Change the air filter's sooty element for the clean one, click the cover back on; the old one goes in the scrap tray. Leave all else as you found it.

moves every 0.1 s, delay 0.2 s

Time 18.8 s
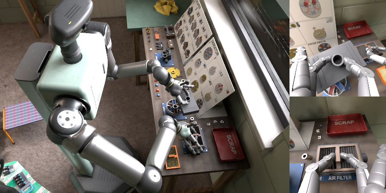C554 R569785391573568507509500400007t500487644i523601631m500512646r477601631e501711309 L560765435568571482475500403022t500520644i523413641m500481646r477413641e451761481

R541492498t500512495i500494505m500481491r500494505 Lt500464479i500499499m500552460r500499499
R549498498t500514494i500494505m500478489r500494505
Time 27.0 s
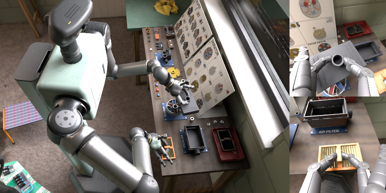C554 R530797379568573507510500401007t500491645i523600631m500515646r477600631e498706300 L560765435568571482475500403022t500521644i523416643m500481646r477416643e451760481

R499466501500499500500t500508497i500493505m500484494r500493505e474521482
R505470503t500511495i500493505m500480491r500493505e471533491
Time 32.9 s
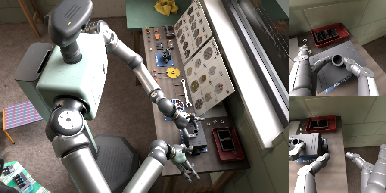C554 R556773352570571507510500400040t500471644i523602630m500528646r477602629e474703276 L569780392571563470460501408022t500521644i523415643m500481646r477415643e484748490

L501503500503500506500
L500502500
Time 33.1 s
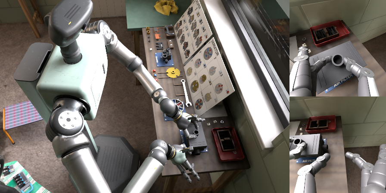C554 R556773352570571507510500400040t500471644i523602630m500528646r477602629e474703276 L570781392568567472460502408022t500521644i523415643m500481646r477415643e484749487

hold
hold
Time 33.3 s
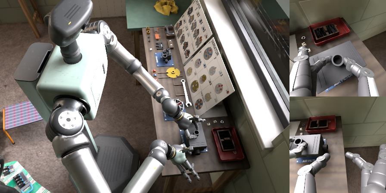C554 R556773352570571507510500400040t500471644i523602630m500528646r477602629e474703276 L570781392565571473460502408022t500520644i523415643m500481646r477415643e483751484

hold
hold
R499499500 L499506501
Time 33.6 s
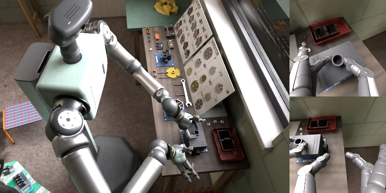C554 R556773352570571507510500400040t500471644i523602630m500528646r477602629e474703276 L570781392565571473460501408022t500520644i523415643m500481646r477415643e482751483

L499510501
L499515501e504498502
L499519501t500463478m500551462e504498502
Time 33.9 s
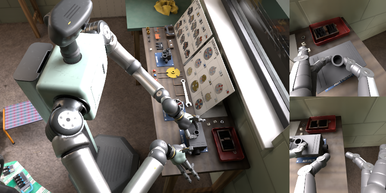C554 R556773352570571507510500400040t500471644i523602630m500528646r477602629e474703276 L570781392565570472460501408022t500520644i523415643m500481646r477415643e482751483

L499522501e502499500
L499524501
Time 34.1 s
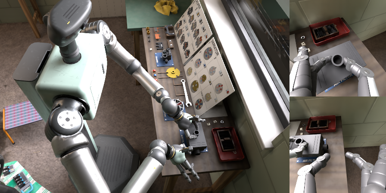C554 R555773352570571507510500400040t500471644i523602630m500528646r477602629e474703276 L570782391566570472460501408022t500520644i523415643m500481645r477415642e483751484

hold
L500522502
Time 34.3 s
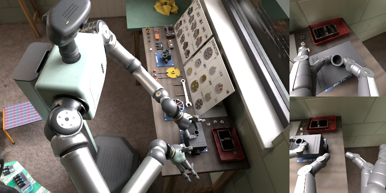C554 R555773352570571507510500400040t500471644i523602630m500528646r477602629e474703276 L570782391567569471460500408022t500519643i523415643m500479646r477414642e483751484

L500514502
L500507502
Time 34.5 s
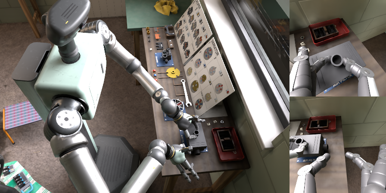C554 R555773352570571507510500400040t500471644i523602630m500528646r477602629e474703276 L570782391567568471460500408022t500519643i523415643m500479645r477413641e483750484

L500505502
hold
